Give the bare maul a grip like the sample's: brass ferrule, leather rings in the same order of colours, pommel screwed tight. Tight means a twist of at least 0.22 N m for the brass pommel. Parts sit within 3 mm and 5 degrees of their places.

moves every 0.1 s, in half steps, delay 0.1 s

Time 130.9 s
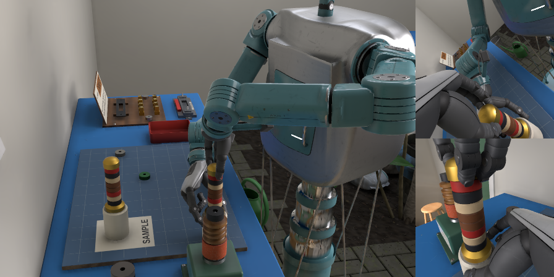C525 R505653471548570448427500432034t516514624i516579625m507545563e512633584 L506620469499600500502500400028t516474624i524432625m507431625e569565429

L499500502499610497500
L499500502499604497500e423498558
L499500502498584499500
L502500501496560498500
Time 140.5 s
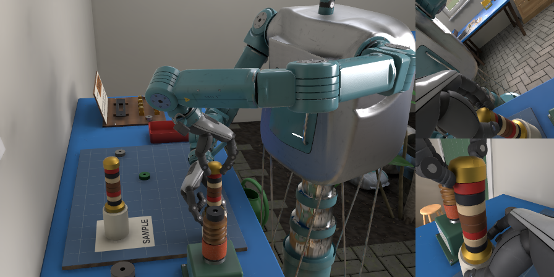C525 R504652471547570446426499433034t516513624i516578625m507545563e513633584 L506620469501600500409501459022t514472623i524440624m507429626e548564445

L497502501500502500500
L499502502500510500500
L499502502499520502500e492488509
L497502503499532502500e491478516
L497502503500540500500t498472490i499505499m498522492
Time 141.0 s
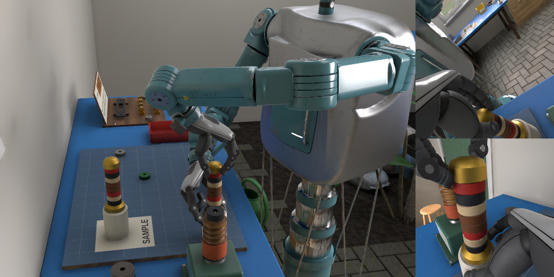C525 R504652472547570446426498433035t514511624i516576625m507545563e513633584 L506620469500600500404500471012t514465622i523443623m508433625e546562447

Rt503535493 L497502503502544501500t498481493i498507498
L497500501502544501500t504491497i499508498m499508498e486484518
R508516492 L497500501500544500500t504492497i499508497m500508498e492474518
L497500503500544500500t504491496i499508497m500509497
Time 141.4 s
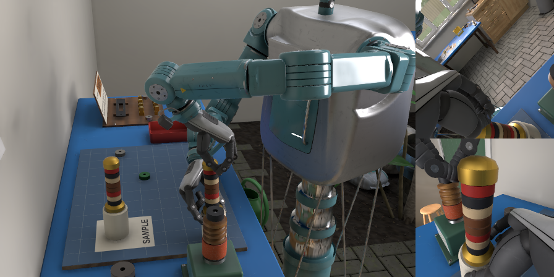C525 R504652472547570447426499433035t515511624i517576625m507545563e513633584 L506620469501600500400501501000t515450617i523446623m506444622e544559450

L497502503500546500500t503490496i498509497m500510497
L497502501500544500500i498510497e496488509
L497504501500536500500t502489495m499510496
L497504501500526500500t502488495i498512496m499511496
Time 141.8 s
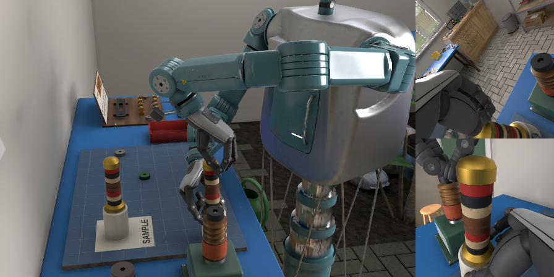C525 R504652472547570447426499433035t515511624i517576625m507545563e513633584 L506620469501600500405501530000t517449618i523445624m506446623e543557452

L497504501500514500500t499513506i500498501m500496502
Lt499510506i500502501
Lt498508506
Li500505500
